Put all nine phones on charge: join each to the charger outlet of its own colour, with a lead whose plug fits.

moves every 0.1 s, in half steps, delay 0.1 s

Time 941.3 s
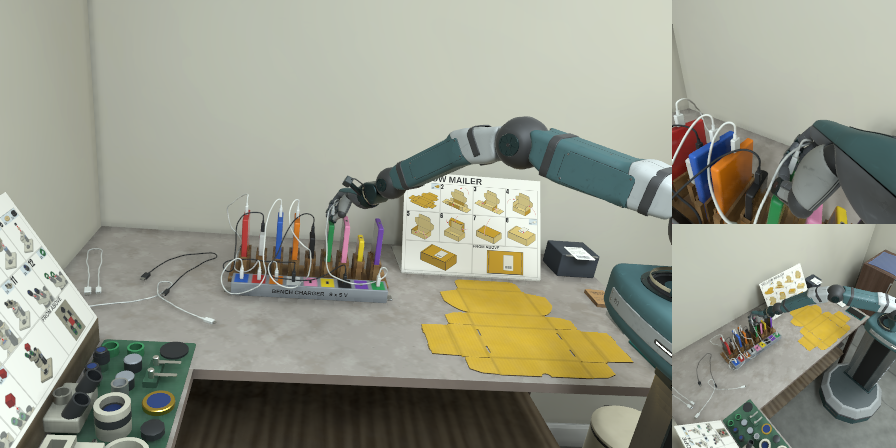C521 R509635602444583502489490599000t518542605i519554608m506543567e595554513

hold
R496500499
R493498498
hold
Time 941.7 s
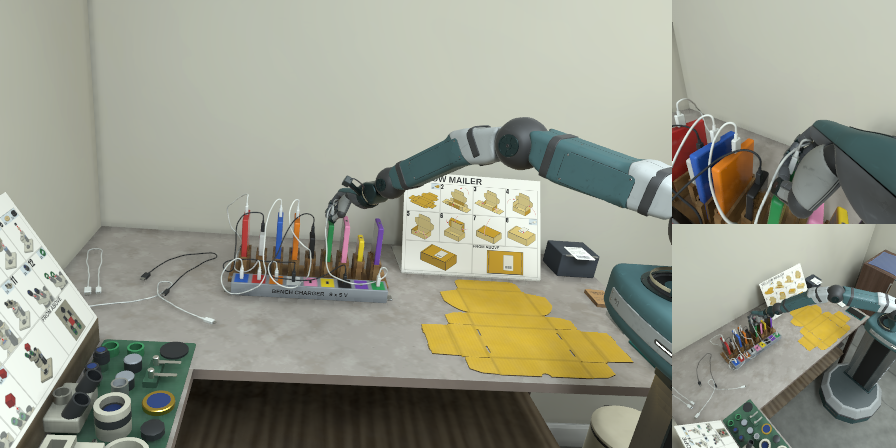C521 R509635602444583502489490599000t518542605i519554608m506543567e595554513

hold
hold
R497500497500498500500
R494500495
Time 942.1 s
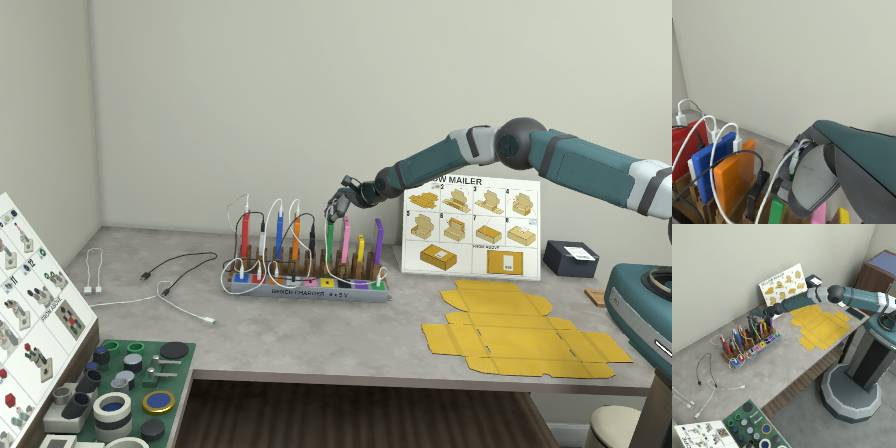C521 R508634601444583502489490599000t518542605i519554608m506543567e595554513

R495500497
hold
hold
hold
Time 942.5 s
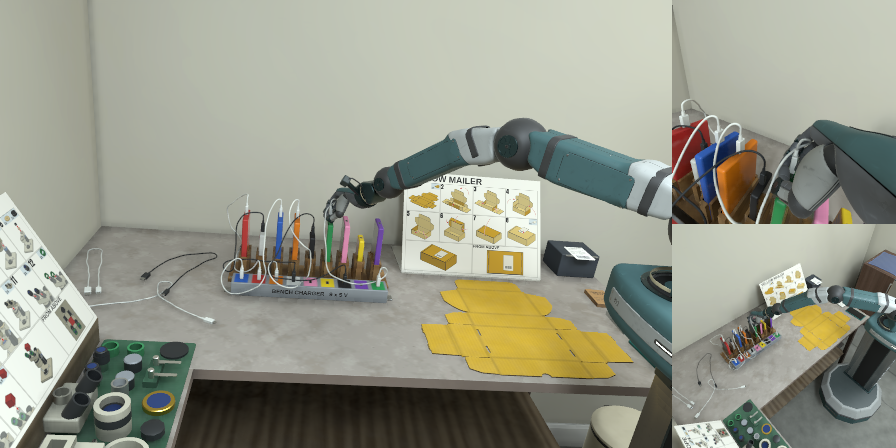C521 R508634601444583501488490599000t518542605i519554608m506543567e594554513

hold
hold
hold
hold
hold
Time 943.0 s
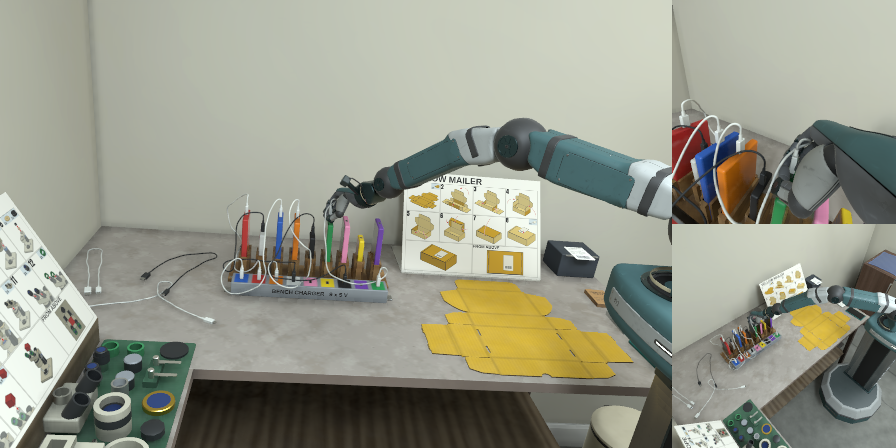C521 R508634601444583501488490599000t518542605i519554608m506543567e594554513

hold
hold
Rm500500501
Rt500498501i500500499m500500502
Rt500493502i499506500m500500504
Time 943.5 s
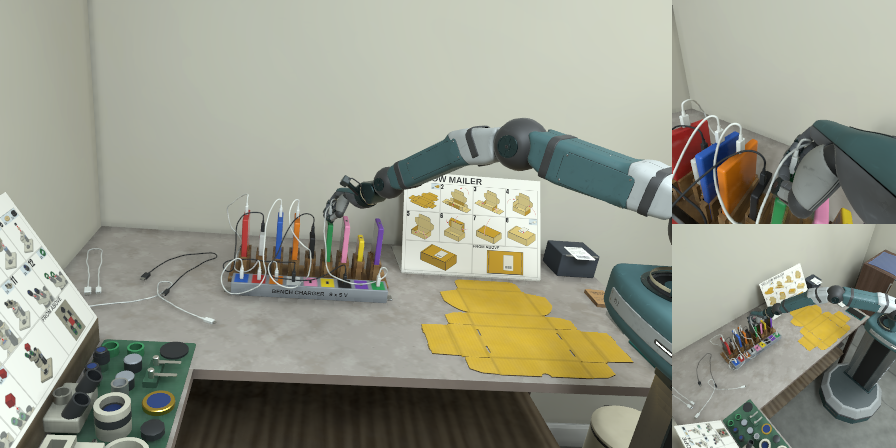C521 R508634601444583501488490599000t518542605i519554608m506543567e594554513

Rt499488503i498510500m500500505
Rt499488501i498511500m500500505
Ri499509500
Ri499506499m500501504
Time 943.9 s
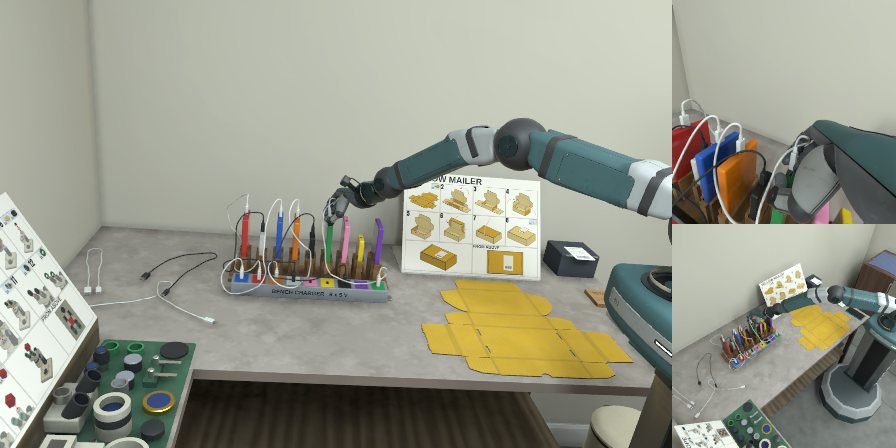C521 R508634601444583501488490599008t517530607i518564608m506543572e594554513

hold
hold
R504498505500500500500
R510496512499502498500i500499499
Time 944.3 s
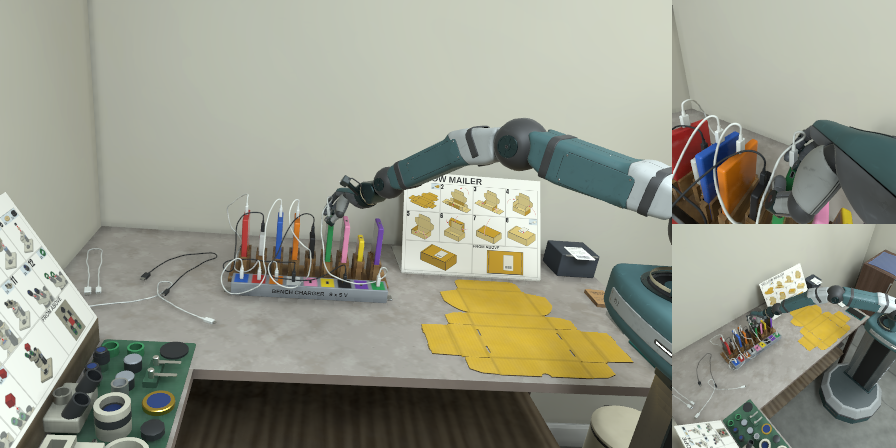C521 R508634601444583501488490599013t517528607i517569608m506544575e594554513

R512494511i500498499
R512492505498502499500i500497499
R509492502i500497499m500499500
Ri500497499
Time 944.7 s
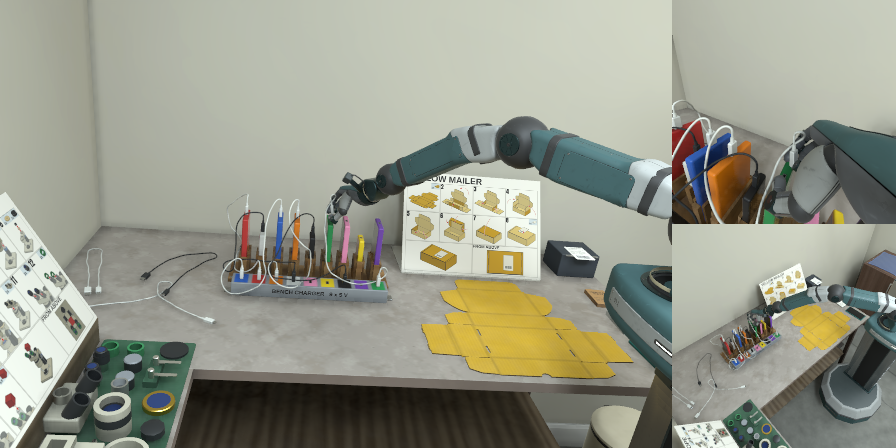C521 R510633603445583501489491599013t517528607i517568608m506544575e595554514

Ri500497499
Ri500497499
hold
hold
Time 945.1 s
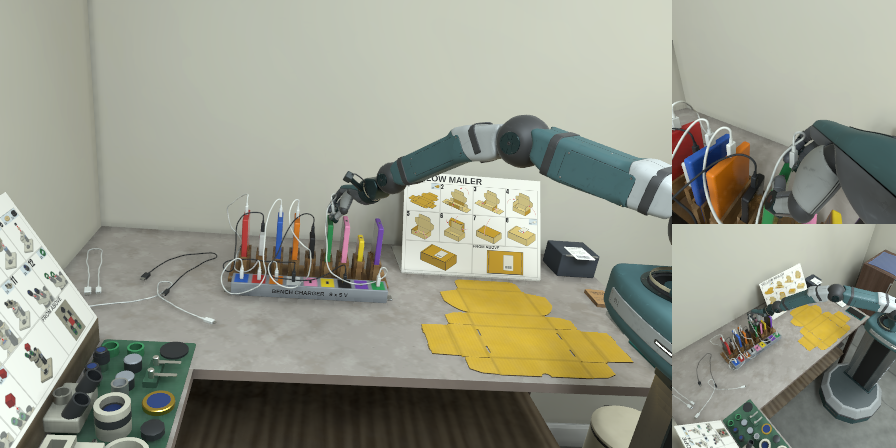C521 R510633603445583501489492599011t517528607i517566608m506543574e595553514

hold
Rm499501501
hold
R500492492
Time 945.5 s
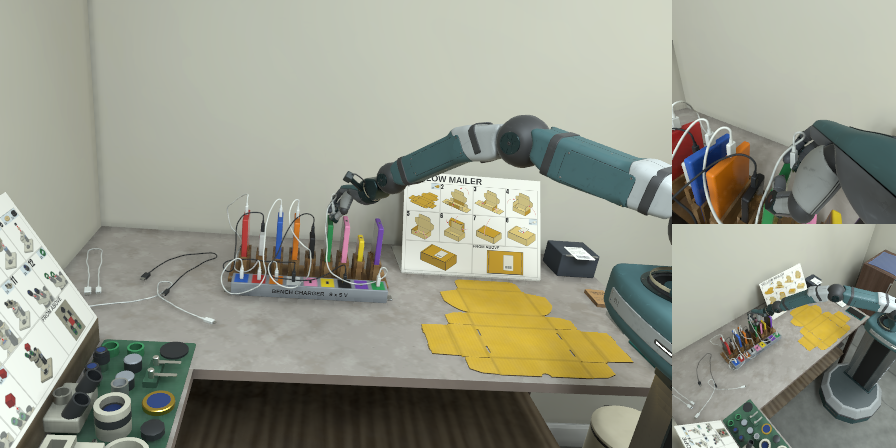C521 R510633603445583501489492599011t517528607i517565608m506543574e595553514

R498476478499496498500
R495472462500492494500m500501501
R498482451500490492500
R500494444497490490500
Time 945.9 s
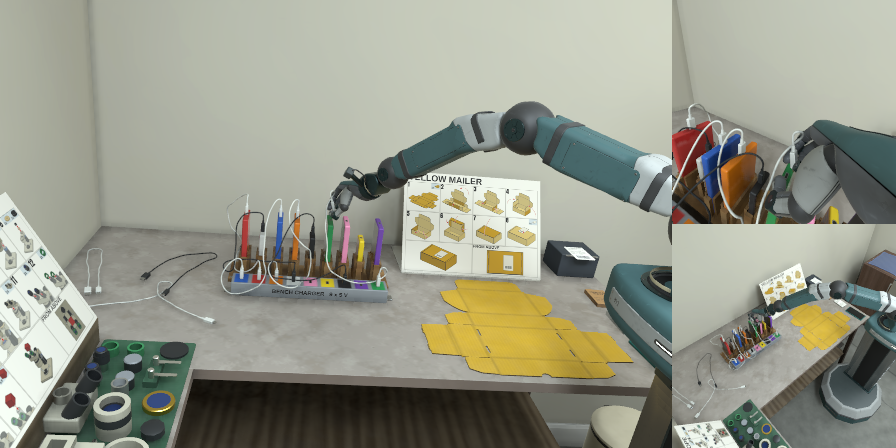C521 R510629597447585499485492599011t517528607i517565608m506543574e595546512

R501498441497490490500
R503500441499490490500i500499499
R503500441499488490500
R504506443500490492500
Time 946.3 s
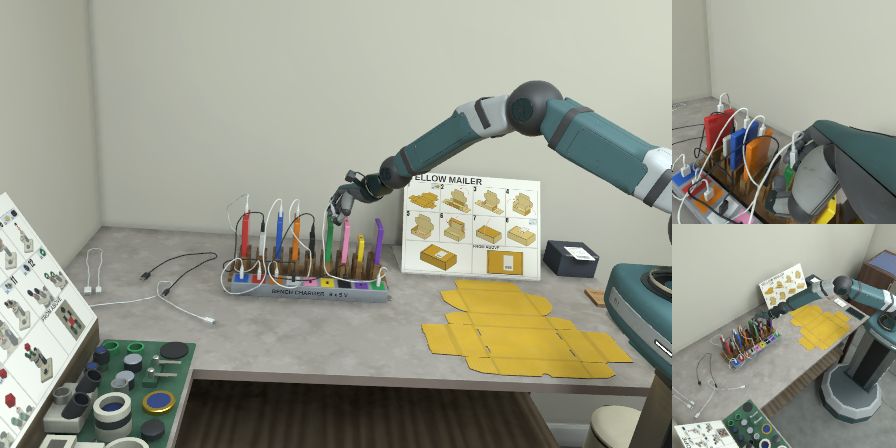C521 R511629584454588494477494597011t517528607i517565608m506544574e595537507

R505516446500490492500
R506524448500490494500
R508528450500490494500
R509530452503490495500
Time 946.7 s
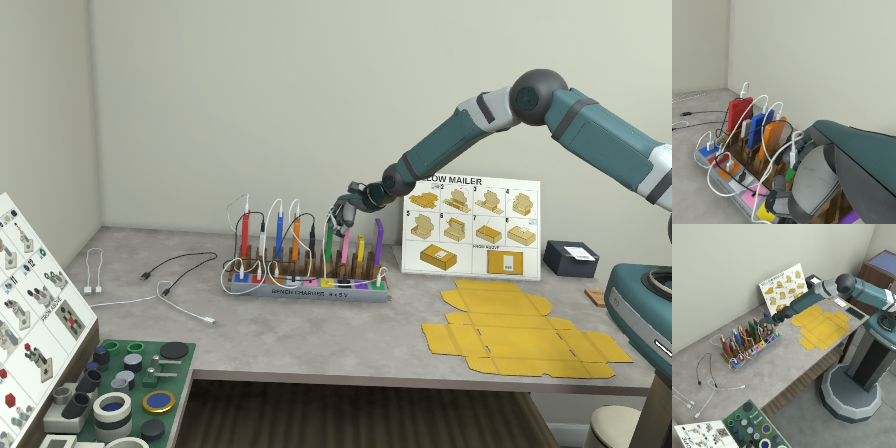C521 R513633572459591491470495595011t517528607i517566608m506544574e594531504

R509530453503490495500m500500501
R509532453501492496500i500499498
R511532453501492496500
R511534453500490494500
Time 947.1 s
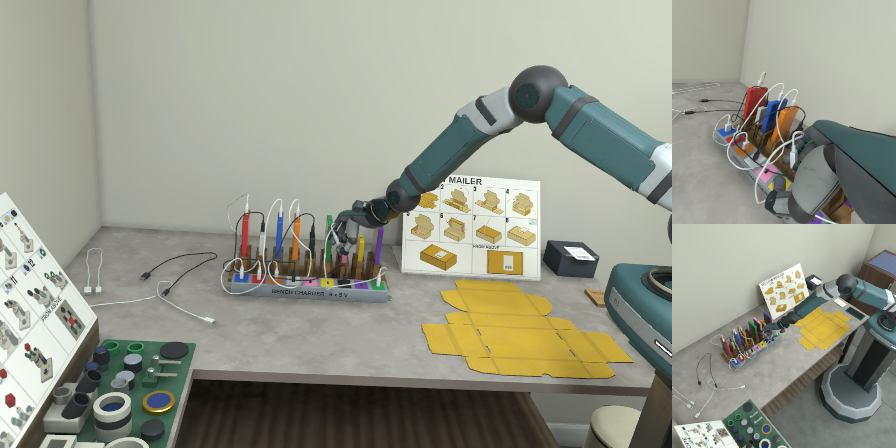C521 R515640562463592490463495593011t517528607i518566608m506543574e593530501

R511534453501490496500
R512536455501492496500
R511540461501492496500
R509546468501494498500
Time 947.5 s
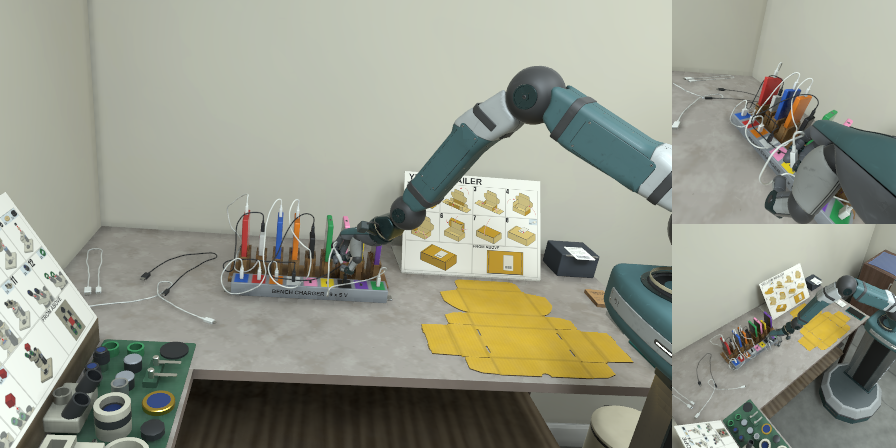C521 R518647552467594489457495590011t517528607i518566607m506543574e591530499

R507552473501494498500
R506554477501494498500i499499499
R506552477501496498500
R506552479501496498500
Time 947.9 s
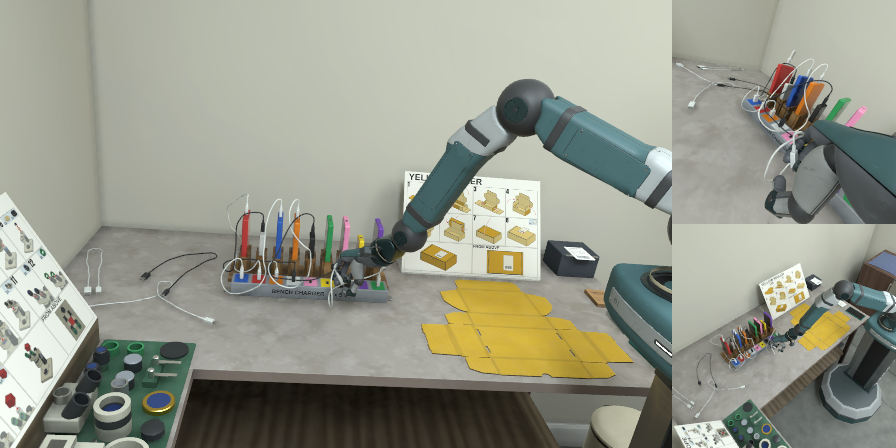C521 R519659547469594489453495588011t517528607i517566607m506543574e588536500

R506552479501496498500
R505546482
R504536484500498500500
R503524489502498499500i500499500
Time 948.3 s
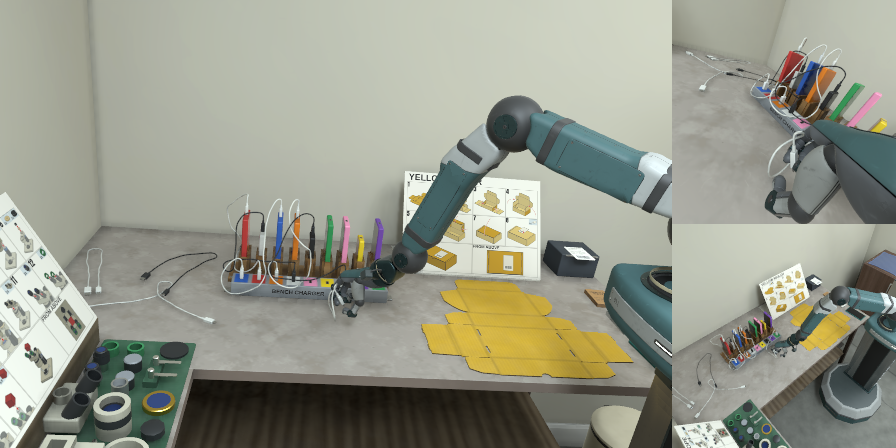C521 R521670542471595488450495587011t517528607i517566607m506543574e585543500

hold
R502502499500500500500
hold
R500500500
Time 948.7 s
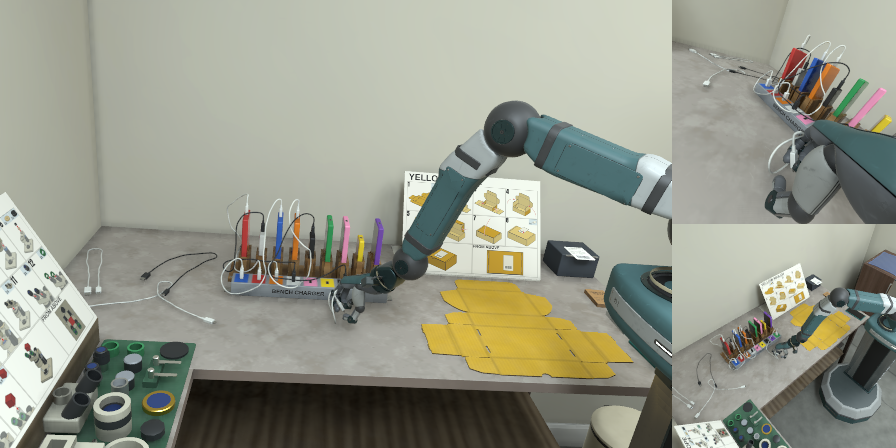C521 R521672542471595488450495586011t517528607i517566608m506543574e584545500

Ri500498499
R500512500499504502500
R502532499495512510500
R502534499493512511500t501505500i501494500
R500518500m500501500
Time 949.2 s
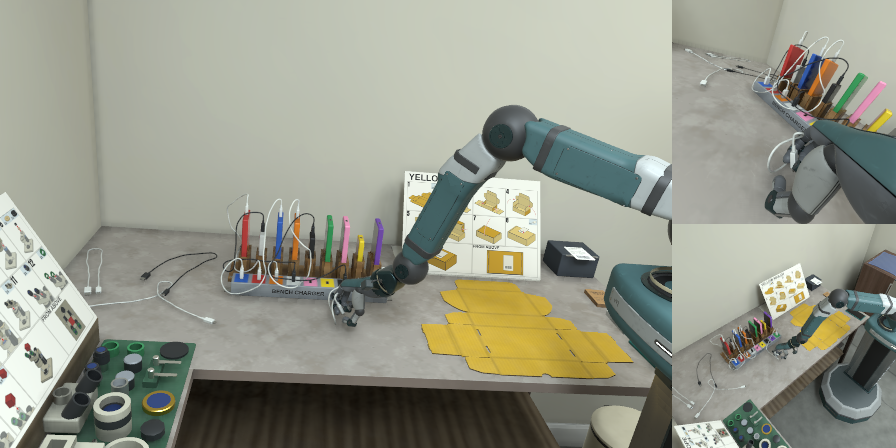C521 R521675541467594488453495588011t517528607i518565608m506543574e584548501

R500504500499502502500m500501500
Ri500495499m500501500
Rt500502500m500500501
Rt500498499i500499499
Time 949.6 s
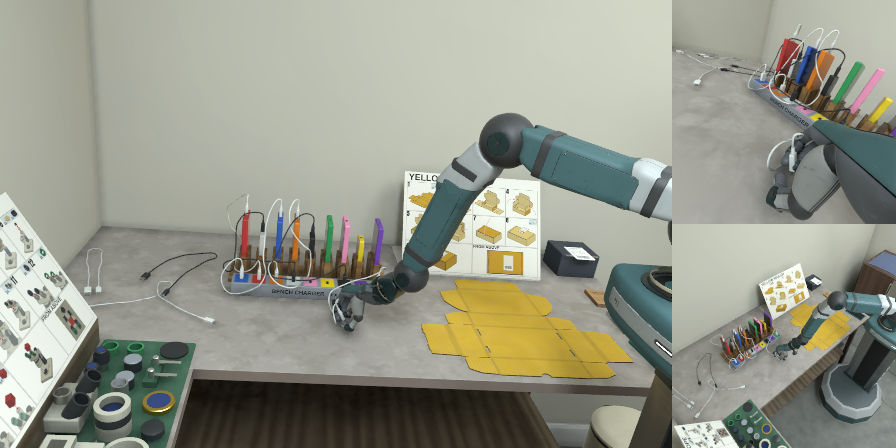C521 R521677541464592487456496590004t518533607i518560608m506544574e584551501

Rt500500499i501497499m500499499
Rt500500499m500500497
Ri500497499
Rt500501500i500498499m500500497
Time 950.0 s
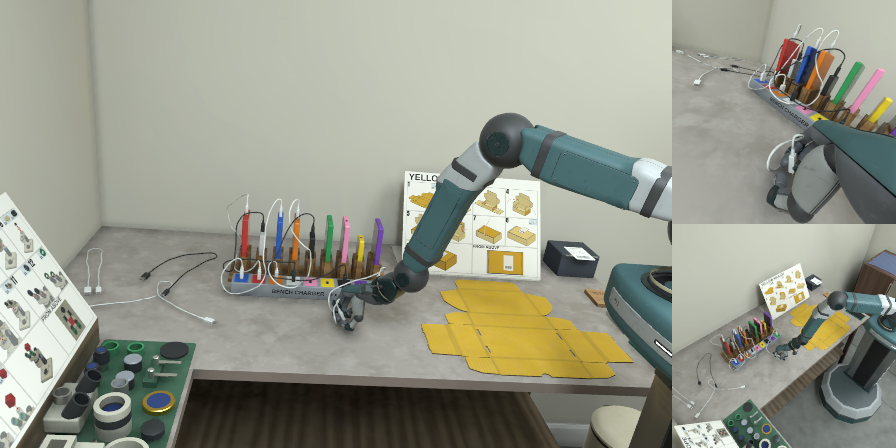C521 R521677541464593487456495590002t518533606i519557608m506543573e584551501

Rt500501500m500500497
Rt500501500i500498500
Rt500501500i500499500
Rt500501500m500500499
